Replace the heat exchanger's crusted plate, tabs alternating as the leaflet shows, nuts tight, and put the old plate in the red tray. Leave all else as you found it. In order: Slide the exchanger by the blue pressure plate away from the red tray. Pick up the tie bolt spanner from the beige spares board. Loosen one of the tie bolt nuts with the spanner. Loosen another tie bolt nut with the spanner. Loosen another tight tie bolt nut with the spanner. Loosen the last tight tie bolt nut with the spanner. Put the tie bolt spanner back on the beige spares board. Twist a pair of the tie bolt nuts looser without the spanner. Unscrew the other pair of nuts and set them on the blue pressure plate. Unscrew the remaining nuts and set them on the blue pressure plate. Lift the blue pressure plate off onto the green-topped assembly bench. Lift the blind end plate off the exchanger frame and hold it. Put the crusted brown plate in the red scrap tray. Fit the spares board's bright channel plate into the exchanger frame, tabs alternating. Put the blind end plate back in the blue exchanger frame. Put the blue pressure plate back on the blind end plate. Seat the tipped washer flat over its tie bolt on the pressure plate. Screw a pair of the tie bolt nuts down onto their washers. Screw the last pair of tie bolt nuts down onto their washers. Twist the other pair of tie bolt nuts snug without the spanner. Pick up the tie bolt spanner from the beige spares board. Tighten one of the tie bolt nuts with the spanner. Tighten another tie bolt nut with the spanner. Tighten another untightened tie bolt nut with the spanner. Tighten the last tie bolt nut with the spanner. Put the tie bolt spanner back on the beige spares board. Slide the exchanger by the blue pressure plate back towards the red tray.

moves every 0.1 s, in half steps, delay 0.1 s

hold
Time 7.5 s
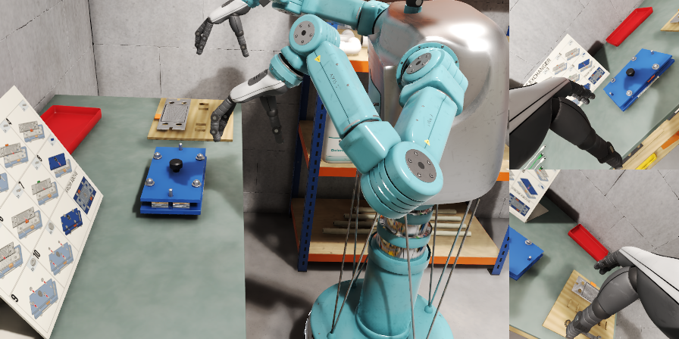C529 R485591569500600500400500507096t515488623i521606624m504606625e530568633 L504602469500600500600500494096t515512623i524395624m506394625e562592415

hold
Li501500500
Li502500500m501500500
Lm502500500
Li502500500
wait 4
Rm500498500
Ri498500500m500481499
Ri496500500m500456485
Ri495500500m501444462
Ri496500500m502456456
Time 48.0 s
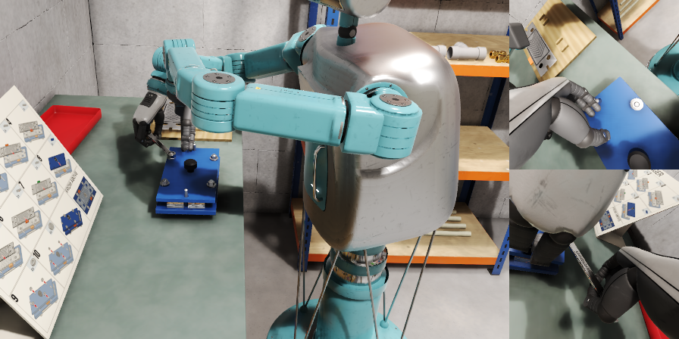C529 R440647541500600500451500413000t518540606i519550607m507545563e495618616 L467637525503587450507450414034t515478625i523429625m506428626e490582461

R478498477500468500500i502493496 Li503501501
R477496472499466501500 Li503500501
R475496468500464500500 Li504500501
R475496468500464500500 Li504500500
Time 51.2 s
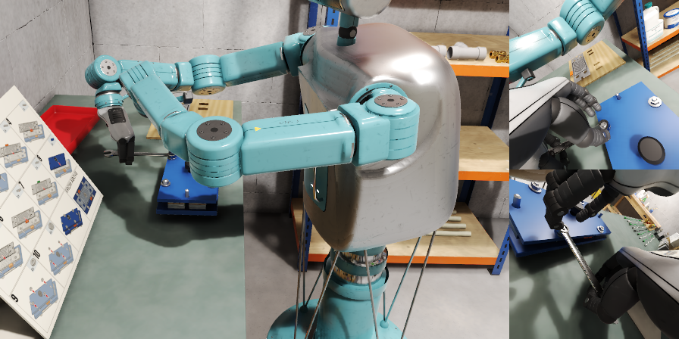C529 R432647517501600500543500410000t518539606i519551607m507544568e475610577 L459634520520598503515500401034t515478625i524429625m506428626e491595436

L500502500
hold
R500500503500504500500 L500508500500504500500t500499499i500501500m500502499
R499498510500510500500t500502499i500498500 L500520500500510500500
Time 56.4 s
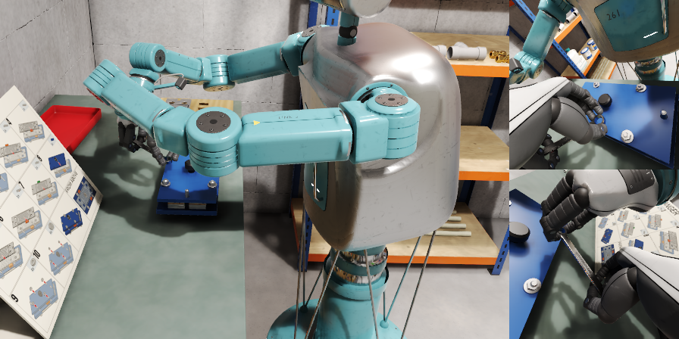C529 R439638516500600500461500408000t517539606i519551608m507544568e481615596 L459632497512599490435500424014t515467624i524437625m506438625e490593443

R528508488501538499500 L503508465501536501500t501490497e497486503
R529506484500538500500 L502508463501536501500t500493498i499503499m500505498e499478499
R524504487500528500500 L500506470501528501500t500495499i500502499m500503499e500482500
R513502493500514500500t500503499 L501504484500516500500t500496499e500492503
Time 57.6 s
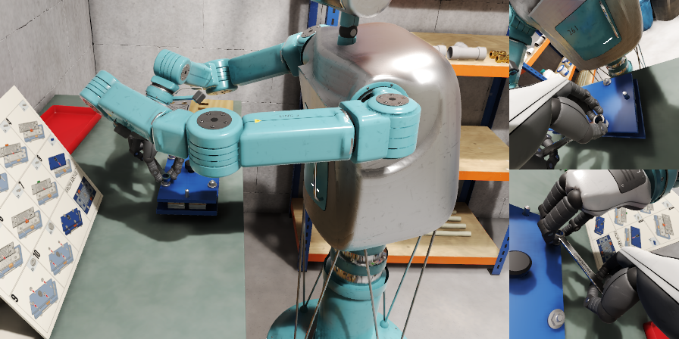C529 R445641511500600500439500421000t518540606i519550607m507544565e482618595 L460638488504600495418500443015t516467624i524437625m506438625e491593438

R493504502500496500500 L497506503504494501500t499498500m500501499
R487502502500492500500 L495504506500494500500t499499500
R499502507500502500500m500500499 L496504507499504499500i499500500
R512504511500512500500 L500502506496512499500m500501500
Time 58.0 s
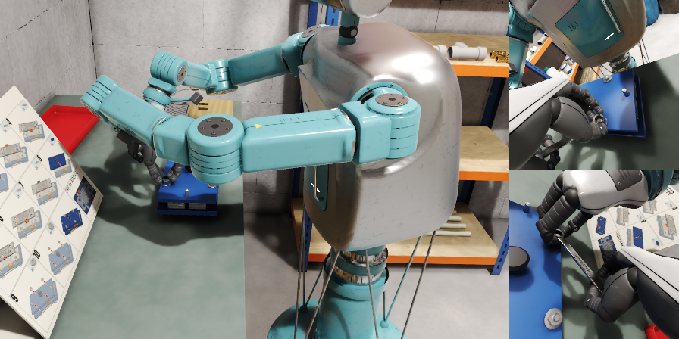C529 R444642512500600500440500420000t518540606i519550607m507545563e482618596 L459639489504600496419501442015t515468624i524437625m506438625e490594438

R506510505500506500500 L499500504491504495500t500499500
R490516496500492500500 L496502502486492492500t500499500i500501500
R494520497500496500500 L497502503486496492500
R506518503500506500500 L500502503487506493500i501500500
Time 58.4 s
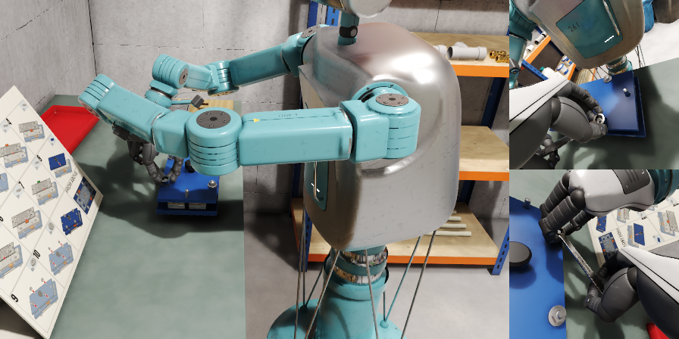C529 R444645512500600500439500420000t518540606i519550607m507545563e483619596 L459639489509599488419500442016t515468625i523436625m506438625e490593444

R507512504500506500500 L501502501490506493500
R499508499500498500500 L500504500493500496500
hold
L500502497500498500500
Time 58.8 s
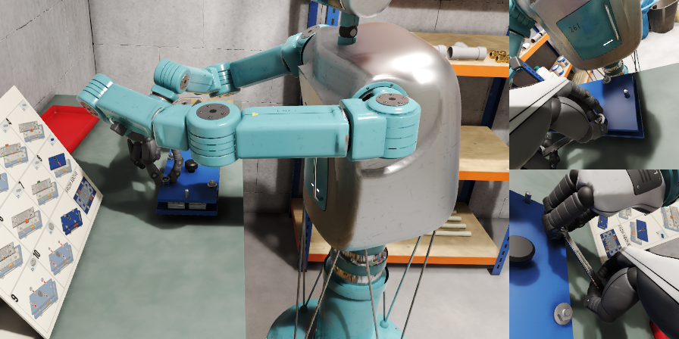C529 R445647513500600500439500421000t518540606i519550607m507545563e484620596 L459639489512598483418500443016t515468625i524436625m506438625e489592449

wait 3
Lt501500500
Lt500501500
Li500499500m500499500
Lt500502500i500498500m500498500
Lt500503500i500497500m500497500
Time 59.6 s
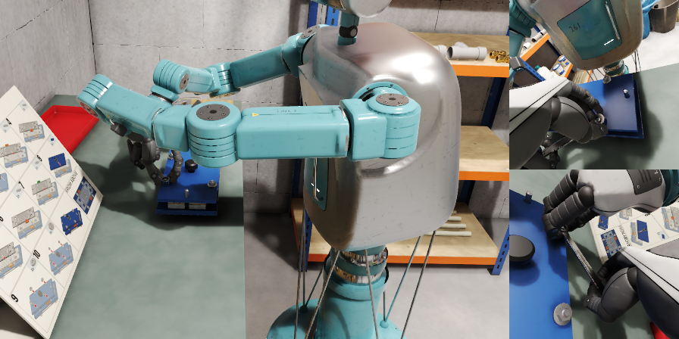C529 R445647513500600500439500421000t518540606i519550607m507545563e484620596 L459640489512598483418500443018t515469625i524436625m506437625e489593448

L500500500t500503500i500496500m500496500
Lt500509500i500492500m500490500
Lt500510500i500491500m500486500
Li500494500m500486500
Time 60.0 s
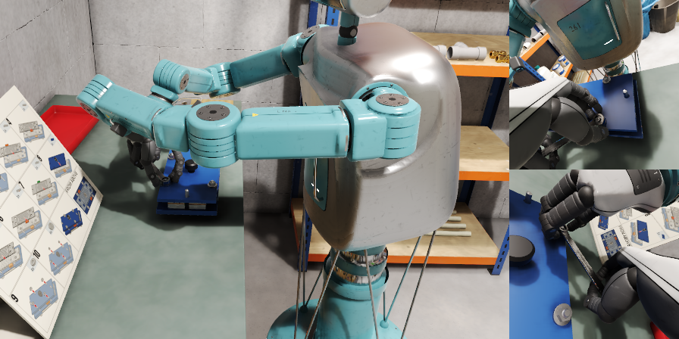C529 R445647513500600500439500421000t518540606i519550607m507545563e484620596 L459640489512598483418500443033t515477625i524428625m506429625e489593448

Lm500490500
hold
hold
Lm500503501
Lm500505501
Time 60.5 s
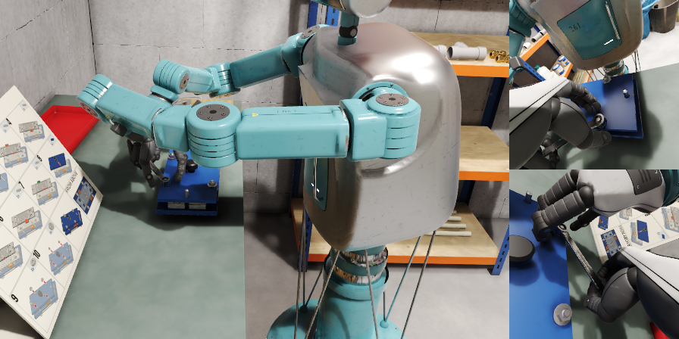C529 R445647513500600500439500421000t518540606i519550607m507545563e484620596 L459640489512598483418500443043t515481625i524426625m506419625e489593448

L500494500m500506501
L500484500m500506500
L500472500m500503500
L500462500e499474499
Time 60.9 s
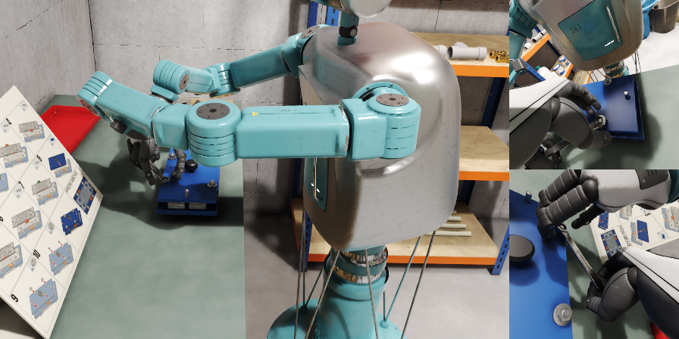C529 R445647513500600500439500421000t518540606i519550607m507545563e484620596 L459636489512598483418500443040t515481625i524426625m506426626e489591448

L512460514510484498500e500472467
L534464537527458495500e509496415
L553478555541440494500e524536378
L563496565548432499500
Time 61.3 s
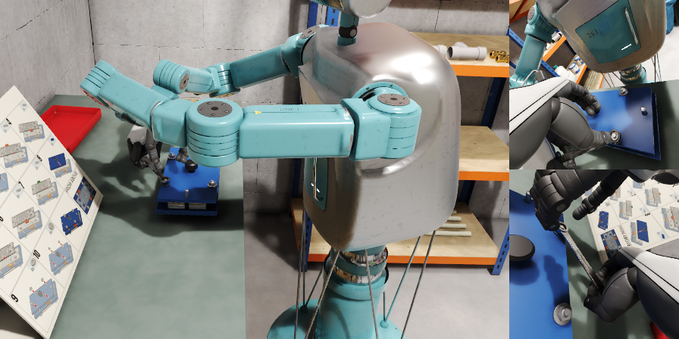C529 R445647513500600500439500421000t518540606i519550607m507545563e484620596 L465630496515599502434511426040t515481625i524426625m506426626e491591434

L554514554540444499500
L529528527523470499500
L507536510
L500536503
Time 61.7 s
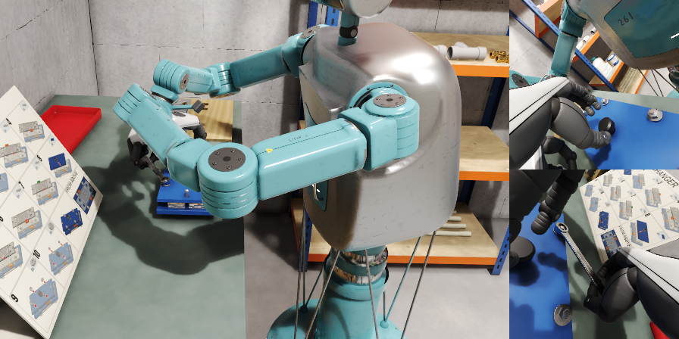C529 R445647513500600500439500421000t518540606i519550607m507545563e484620596 L472634504512597522454525415040t515481625i524426625m506426626e497600421

L500526500
hold
L500502500
hold
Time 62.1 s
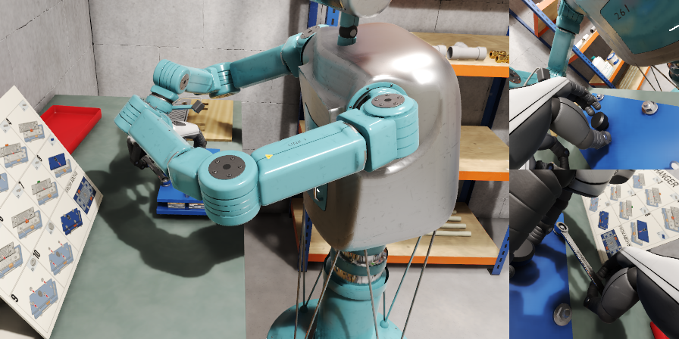C529 R445647513500600500439500421000t518540606i519550607m507545563e484620596 L472638504512597523454526415040t515481625i524426625m506426626e497602421

hold
Lt501494500i500505500m500506500
hold
Li500505500m500506500
Lt500495500i500505500m500506500
Lt500495500i500505500m500506500
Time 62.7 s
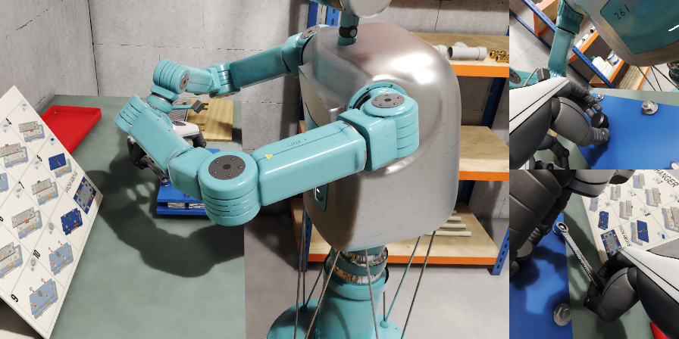C529 R445647513500600500439500421000t518540606i519550607m507545563e484620596 L472638504512597523454526415028t515475625i524431625m506432626e497602421

Lt500495500i500505500m500501500
Lt500500499m500500499
Lt501484495i498507498m500509496
Lt503470489i497514495m499517493
Lt503470489
L500500500
Lt504468488i498515495m499517493
Lt504465485i498517494m499519492
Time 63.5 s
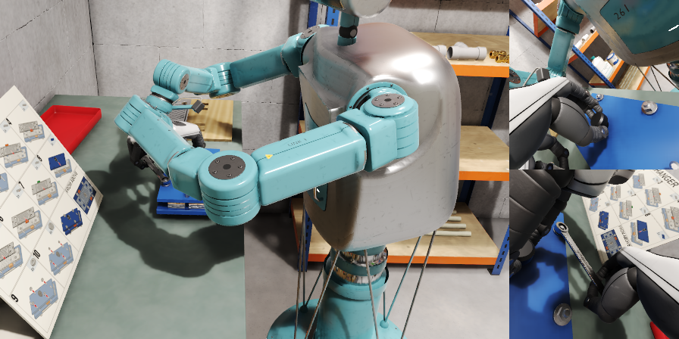C529 R445647513500600500439500421000t518540606i519550607m507545563e484620596 L472638504512597523454525415022t515472624i524435625m506435626e497602421

Lt505461482i497519493m499521490
Lm500521490
hold
Li498520492
hold
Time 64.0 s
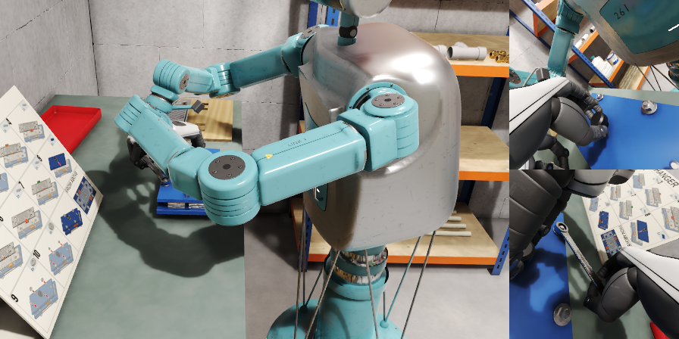C529 R445647513500600500439500421000t518540606i519550607m507545563e484620596 L472638504512597522454525415021t515471624i525435625m506435626e497602421

L501500501
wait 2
L501506501
L504514501
L509514505
L514514508
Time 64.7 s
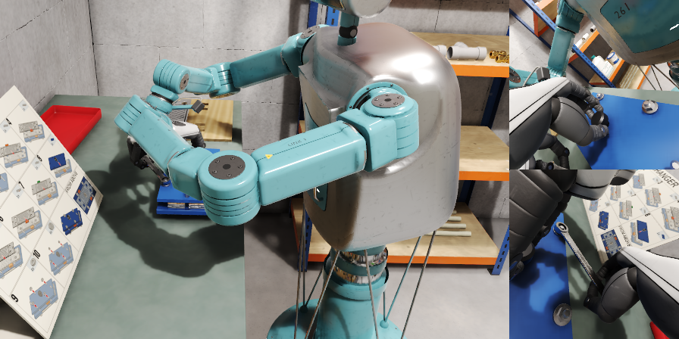C529 R445646512500600500439500421000t518540606i519550607m507545563e484620596 L472638504511597523455525415021t516471624i526435625m506435625e497603421

R500500500 L514514508
Li496518494
hold
L513514507
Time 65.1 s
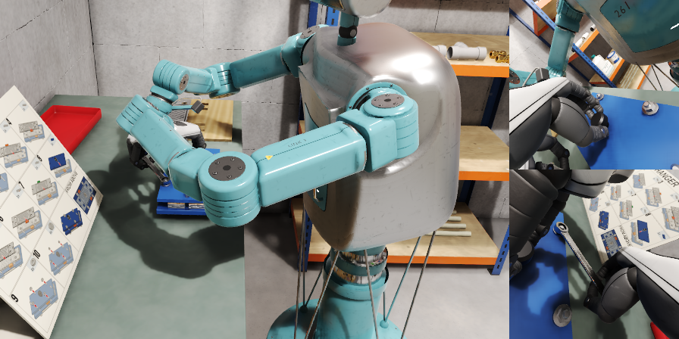C529 R445647512500600500439500421000t518540606i519550607m507545563e484620596 L472638505511597523455525414021t515473624i525437625m506436625e497603420

hold
R496500496500494500500
R487502488500482500500
R480502484500472500500
R477500481499468501500t501507496
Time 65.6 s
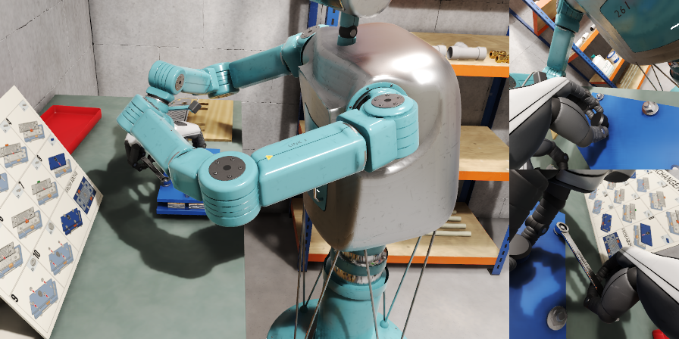C529 R442647510500600500448501415000t518540606i519550607m507545563e482619594 L472638505511597522455525414021t515473624i525437625m506436625e497602420

R478498479499468501500
R477498478500468500500i502493496
R474496473500468500500i501494496
R474496470500468500500
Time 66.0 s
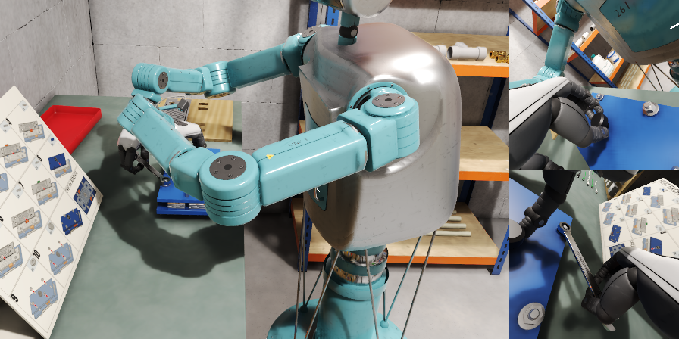C529 R439647506500600500468500405000t520537607i520548607m507545562e480618589 L472638505510597522455525414021t515474624i525438625m506437625e498602420

R476496470500468500500t499508497i501497498m500500499
R479496467500466500500t498504499i499500500
R482496467500466500500m500500502
R485498467500466500500i499500499m500499504
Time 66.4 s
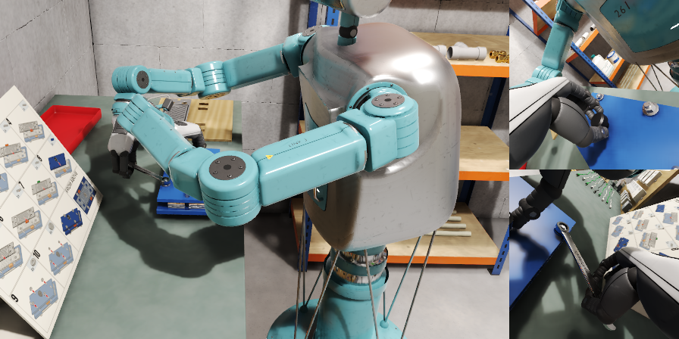C529 R435647500500600500491500400000t519537607i520549607m507545562e477615579 L472638505511597522455525414021t515474624i525438625m506437625e497602420

R486498468500468500500m500499505
R489498468501468499500
R493498469501468499500
R496498469500468500500m499500501
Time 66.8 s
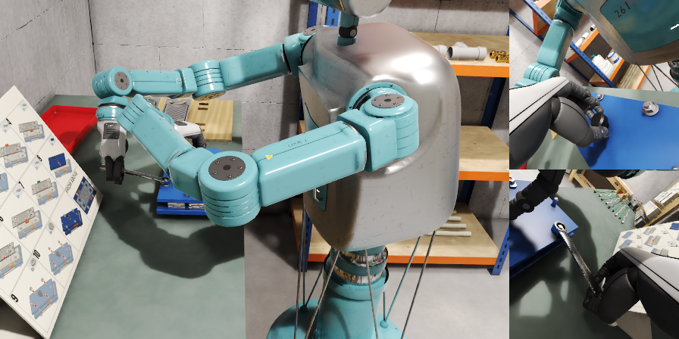C529 R432647494500600500514500401000t518538607i519550607m507544567e475610567 L472638505511597522455525414021t515474624i525438625m506437625e497602420

R496498469500468500500
R499498469501468501500i501499499m500500501
R500500470501470501500m500500501
R502500474500474500500
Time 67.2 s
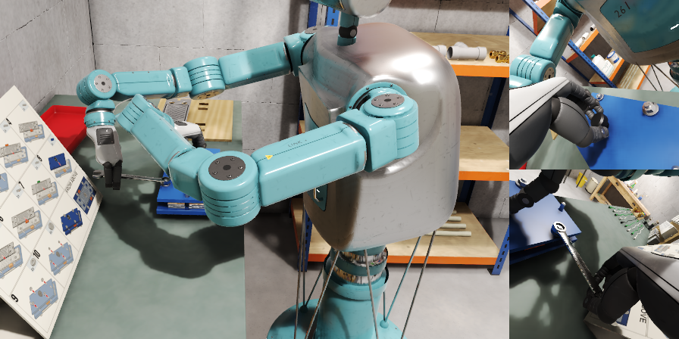C529 R432647487500600500536500407000t518538607i520550607m506544568e475603552 L472638505511597522455525414021t515474624i525438625m506437625e497602420

R502498477500476500500t500502499
R502498486501482501500
R503498494501492501500
hold
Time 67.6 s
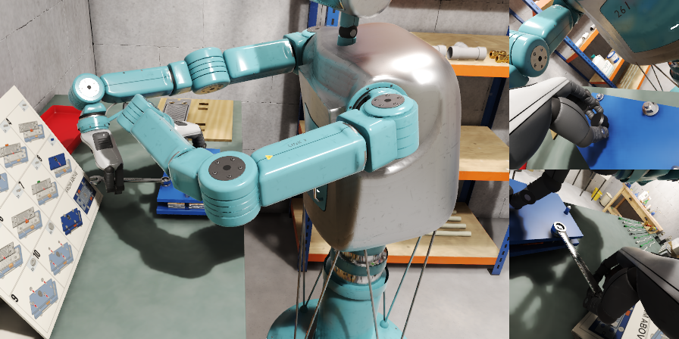C529 R432647484500600500547500412000t518538607i520550607m506544568e478594538 L472638505511597522455525414021t515474624i525438625m506437625e497602421

hold
R499500501500502500500e495506511 L510514507t505461484i496515494m499517492
R496498507500508500500e483524547 L504506501t502480494i498508497m500509496
R499500516500516500500e476542581 L499500499t500501500i501500500m501500500
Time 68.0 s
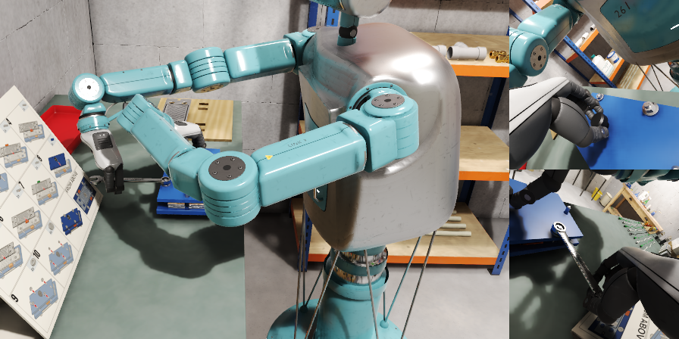C529 R432647484500600500545500411000t518538607i520550607m506544568e477596542 L472638505511597522455525414022t515473624i524437625m505436625e497603421

R501500523500518500500e481540587 L499500499i501500500m501499500
R505500521500518500500i499500500e485526571 L500498500t500502500i500499500m500499500
R503502511500512500500 L499488499t500501500i500499500m500498500
L499476499500496500500t500503500i500497500m500497500
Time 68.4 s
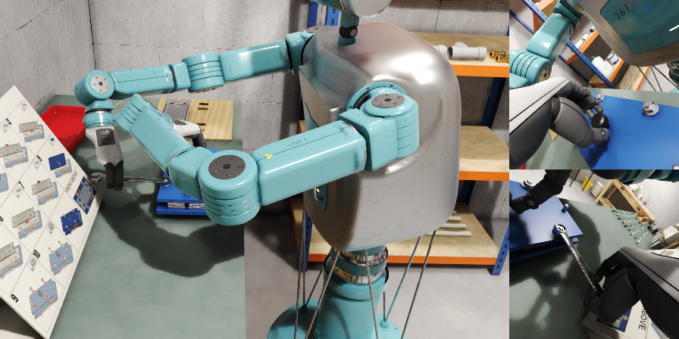C529 R432647488500600500534500406000t518539606i520551607m506544568e474602556 L472637505512597523454526415027t515476624i525435625m506434626e497602421

Ri500499499 L498462496499476499500t500507500i500491500m500491500
Rt500502499 L497458492496452499500t500505500i499492500m500492500e520464447
L494470489494436497500t500503500i499494500e529460437
L494486489494430497500e533462438
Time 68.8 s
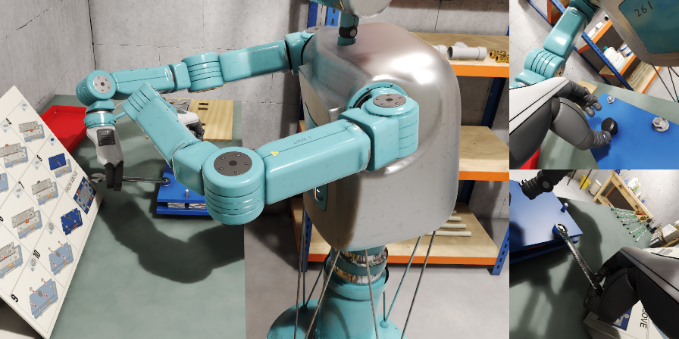C529 R432647488500600500534500406000t518539606i519551607m506544568e474602556 L471630503506597522481523405040t515481624i524427625m506426626e501596412

L494494489496424496500e535460442
L493498487496420493500t500499500e530450454
L493498487496422493500
Rt500503499i500498499 L494498489497424492500e514466485
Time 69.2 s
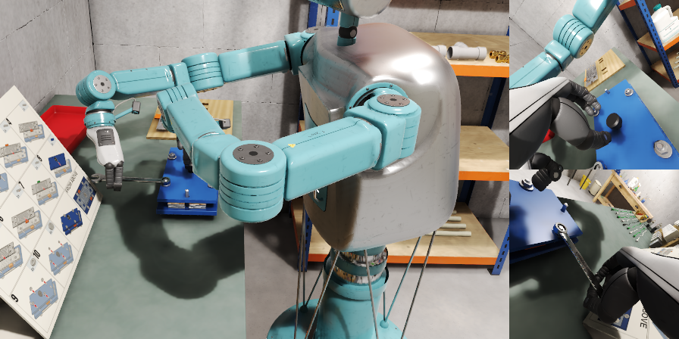C529 R432647488500600500534500406000t518539606i519551607m506544568e474602556 L469629500498598519534519408040t515481624i524426625m506425626e506586403

L493498487498420493500e505488494
L488500486498414493500
L487500488501410493500
Rt500501499 L487498488503408491500
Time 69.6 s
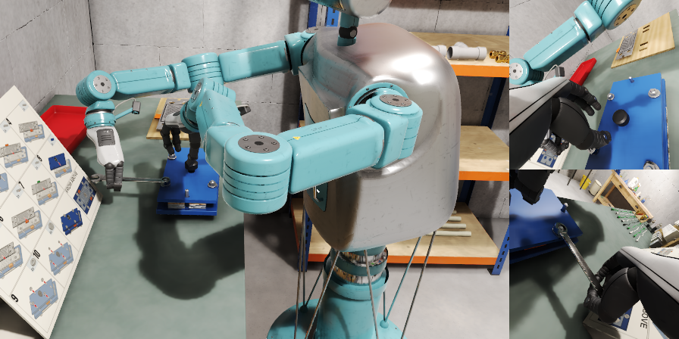C529 R432647488500600500534500406000t517540606i519551607m506544568e474602556 L467629498493599515581515443040t515481624i524426625m506425626e506585404

L488500486504406493500
L485502486504404493500e457496566
L485504486504406493500e457496575
L488506486504406493500e460500580
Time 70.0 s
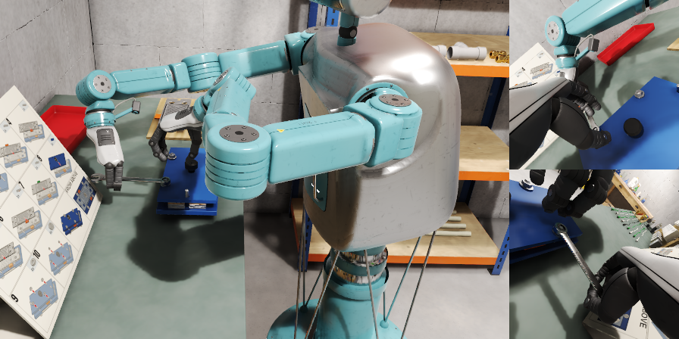C529 R432647488500600500534500406000t517539606i519551607m506544568e474602556 L464629495489599513599510505040t515481624i524426625m506425626e498585416

L491508486505408494500e466486580
L493508487505410494500e473458579
Rt501502499 L491508489506414497500e481436573
L491508489507416498500e489430570
